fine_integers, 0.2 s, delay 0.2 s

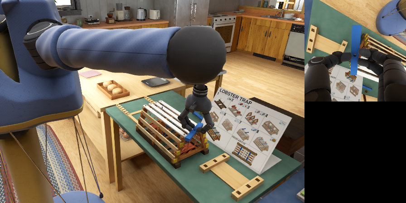R 612 -404 997, -2 2 -100, -56 83 3, 14, tips 0 -20 159, 15 17 160, -15 17 161. Camera 96 -1127 1575, 35 82 -45, 92 -39 1
61196,-40381,99652,9189,-29938,-378,1433,0,-1984,15903,1517,1706,16022,-1517,1692,16073

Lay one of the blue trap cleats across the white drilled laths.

62054,-34002,99675,2981,-31173,-510,0,0,-1308,15557,1517,1204,15800,-1517,1105,15817
